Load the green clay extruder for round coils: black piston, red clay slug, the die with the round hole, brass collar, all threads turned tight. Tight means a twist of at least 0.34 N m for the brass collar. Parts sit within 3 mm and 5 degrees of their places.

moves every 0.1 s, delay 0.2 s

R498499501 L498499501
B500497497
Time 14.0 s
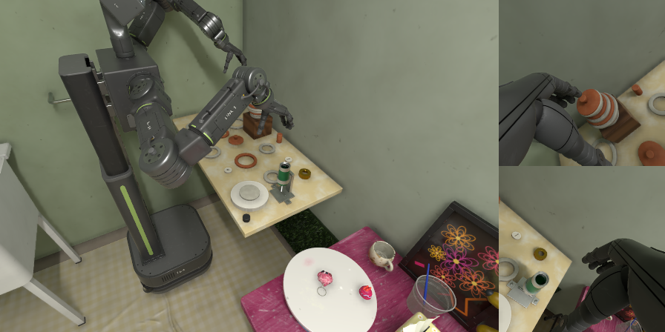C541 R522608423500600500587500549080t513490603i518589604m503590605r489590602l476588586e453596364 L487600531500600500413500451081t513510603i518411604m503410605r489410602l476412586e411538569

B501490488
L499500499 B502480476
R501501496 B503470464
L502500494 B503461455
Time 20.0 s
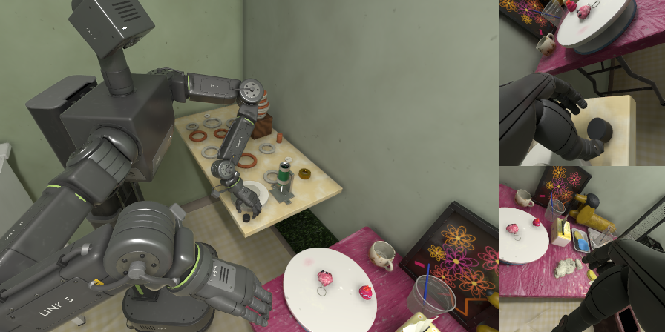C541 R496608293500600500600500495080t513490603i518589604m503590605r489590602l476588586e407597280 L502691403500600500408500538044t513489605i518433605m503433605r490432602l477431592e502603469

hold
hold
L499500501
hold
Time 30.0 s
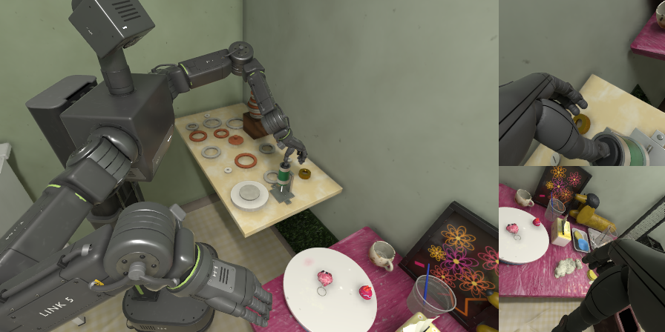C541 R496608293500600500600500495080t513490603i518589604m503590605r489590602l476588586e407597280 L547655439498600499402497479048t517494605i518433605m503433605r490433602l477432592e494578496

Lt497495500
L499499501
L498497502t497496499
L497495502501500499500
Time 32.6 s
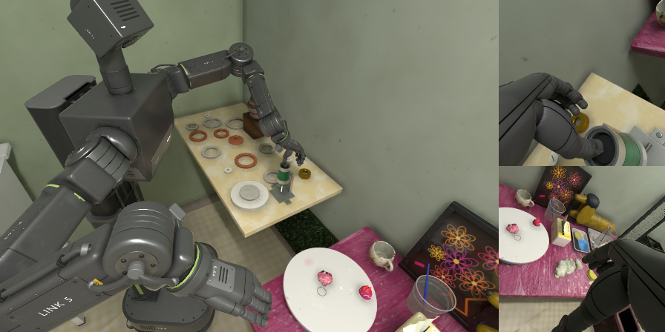C541 R496608293500600500600500495080t513490603i518589604m503590605r489590602l476588586e407597280 L546658439499600499402499479043t512488605i518433605m503433605r490433602l477432592e494579496

L499513502
hold
Lt502498500
hold
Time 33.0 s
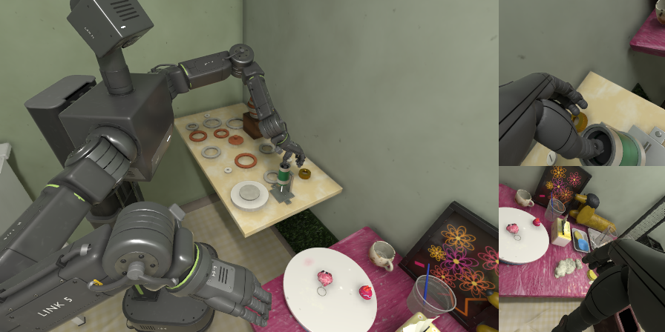C541 R496608293500600500600500495080t513490603i518589604m503590605r489590602l476588586e407597280 L546660439499600499402499479043t513489605i518433605m503433605r490433602l477432592e494580496

L499508501501500498500
Lt502498500
hold
Lt502499500i500499500m500499500r500499500l500499500
L500501502
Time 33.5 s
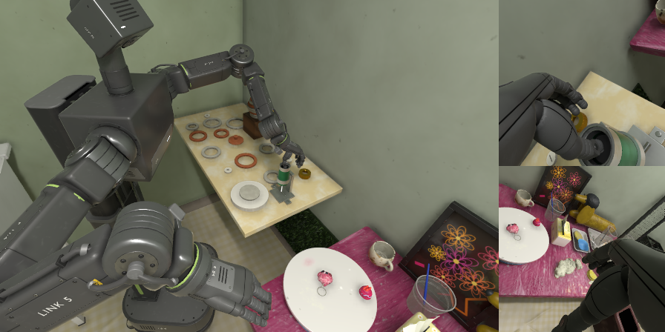C541 R496608293500600500600500495080t513490603i518589604m503590605r489590602l476588586e407597280 L546660439499600500402499480043t512488604i518433605m503433605r490433602l477432592e495580495

L500491502l500499500
L500480501500499499500
L499471501500497499500t500500501
L498467506500494499500t499501500
L499467514500491499500e492482508
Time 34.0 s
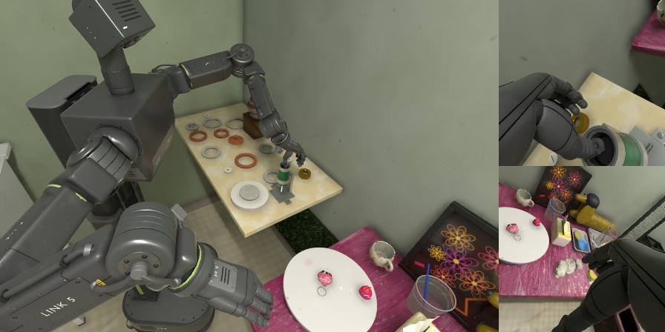C541 R497608293500600500600500495080t513490603i518589604m503590605r489590602l476588586e407597280 L546658439500600500402500479043t514488604i518432605m503432605r490432602l476431592e494579496

L501475531500486500500e489485514
L503486549500480500500e486493521
L504500564500475500500t499500500e484502527
L504512572500472500500e484509528
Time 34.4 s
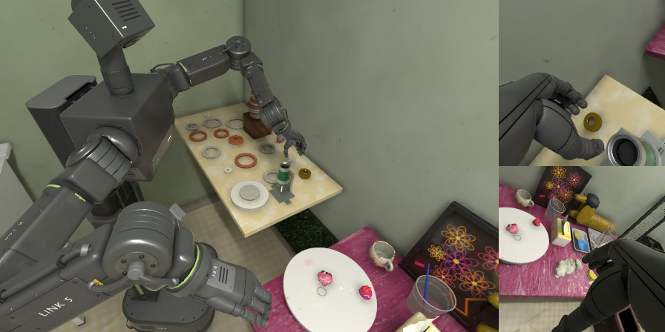C541 R496608293500600500600500495080t513490603i518589604m503590605r489590602l476588586e407597280 L546646445501600500406500467044t513489605i518432605m503432605r490432602l476431592e489573501

L503521574500471500500e485514526
L503527574500471500500e487517522
L502530573501471500500e489517518
L503531572501472500500
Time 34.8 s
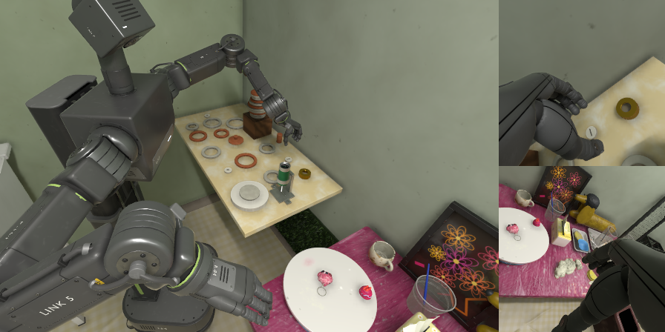C541 R496608293500600500600500495080t513490603i518589604m503590605r489590602l476588586e407597280 L547650470500600499422500438044t513489605i518432605m503432605r490432602l476431592e483577511

L502531572501472500500
L502531572500473500500
L501531573500473500500e496518507
L500531573501474500500e498518504
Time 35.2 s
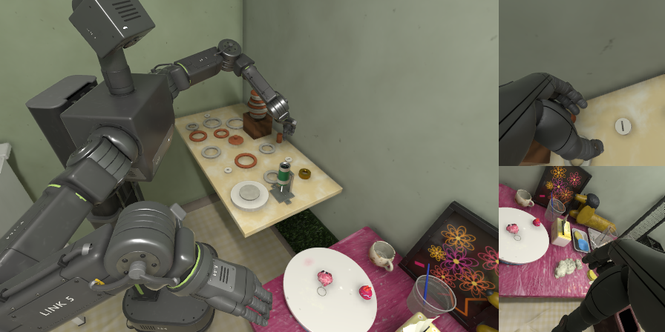C541 R496608293500600500600500495080t513490603i518589604m503590605r489590602l476588586e407597280 L547661495500600500447500415044t513489605i518432605m503432605r490432602l476431592e479584516

L500529572501475499500e499517502
L499527569501476499500e503519499
L499523558501480499500e502519497
L499517545501485499500e502521498
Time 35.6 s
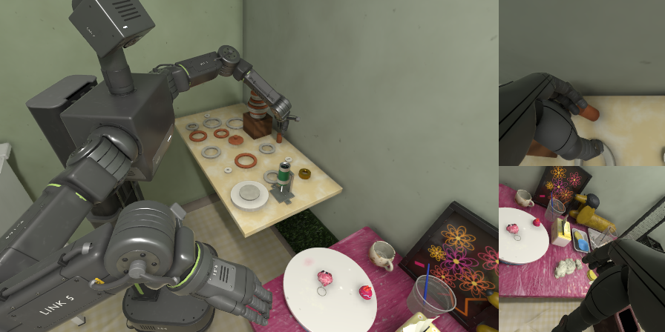C541 R496608294500600500600500495080t513490603i518589604m503590605r489590602l476588586e407597280 L546672520500600499476499403044t513489605i518432605m503432605r490432602l476431592e479590518

L500511527500491500500e501517498
L499505514
hold
hold
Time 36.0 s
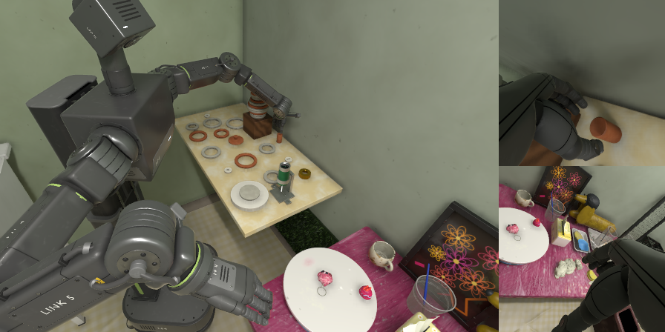C541 R496608294500600500600500495080t513490603i518589604m503590605r489590602l476588586e407597280 L546678535500600499494499400044t513489605i518432605m503432605r490432602l476431592e479595517

hold
hold
L499507500
L499515499
L499521499
